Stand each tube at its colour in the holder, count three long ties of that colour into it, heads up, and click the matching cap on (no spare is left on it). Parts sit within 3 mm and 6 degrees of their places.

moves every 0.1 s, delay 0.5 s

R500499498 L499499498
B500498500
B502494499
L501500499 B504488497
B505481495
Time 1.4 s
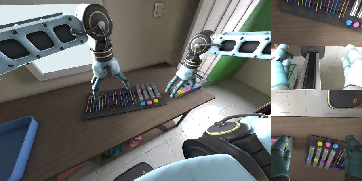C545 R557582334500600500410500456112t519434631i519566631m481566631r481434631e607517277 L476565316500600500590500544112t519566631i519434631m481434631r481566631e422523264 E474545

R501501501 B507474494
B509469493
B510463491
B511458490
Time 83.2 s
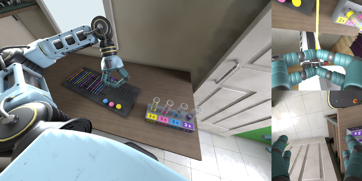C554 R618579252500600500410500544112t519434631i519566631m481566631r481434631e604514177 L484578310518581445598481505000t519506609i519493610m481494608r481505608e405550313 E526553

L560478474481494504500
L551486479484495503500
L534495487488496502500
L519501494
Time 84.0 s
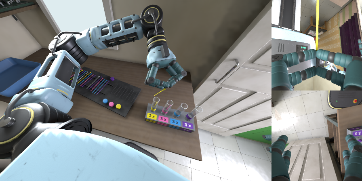C554 R618578252500600500410500544112t519434631i519566631m481566631r481434631e603514177 L527557291521553418597498524000t519506609i519493610m481494608r481505608e441546330 E526553

hold
hold
hold
L498499499
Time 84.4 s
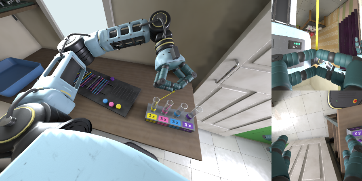C554 R618578252500600500410500544112t519434631i519566631m481566631r481434631e603514177 L533557290523549416597500526000t519506609i519493610m481494608r481505608e446548330 E526553

L497499499
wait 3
L498502502
L497506504499500500500
L496516508499500501500
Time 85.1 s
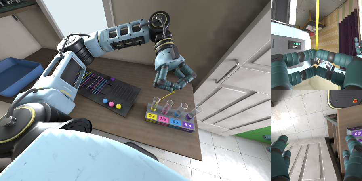C554 R618578252500600500410500544112t519434631i519566631m481566631r481434631e603514177 L532557290523549416596500526000t519506609i519493610m481494608r481505608e445548330 E526553

L495526511
L494533514
L493535517
L492535521501500499500e494512499
L491534523501500498500e491510498
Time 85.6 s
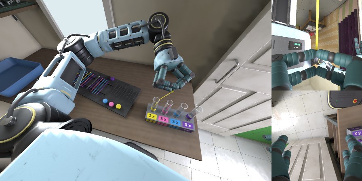C554 R618578252500600500410500544112t519434631i519566631m481566631r481434631e603514177 L532558291523548415596501527000t519506609i519493610m481494608r481505608e445548330 E526553

Re503501501 L491535520501500497500
L492538516502500497500
L494539511502500496500
L495538509
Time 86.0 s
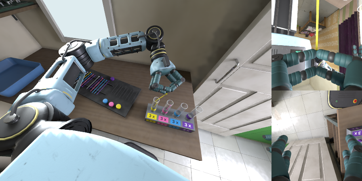C554 R618578252500600500410500544112t519434631i519566631m481566631r481434631e603514177 L530569296523548415596501526000t519506609i519493610m481494608r481505608e443553330 E526553

L496530505501500497500
L497521503
L498511501
hold
